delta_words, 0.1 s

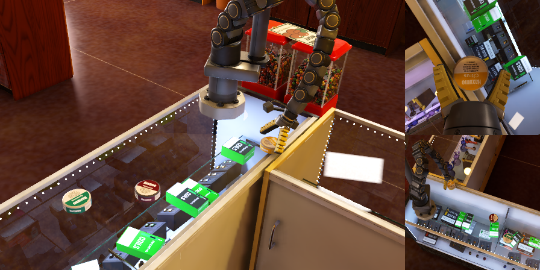R 242 761 1088, -47 87 -15, -29 0 96, 77. Camera 787, 2 57 82, 100 -4 0

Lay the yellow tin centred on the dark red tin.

R down 4 ccw 1 close 5
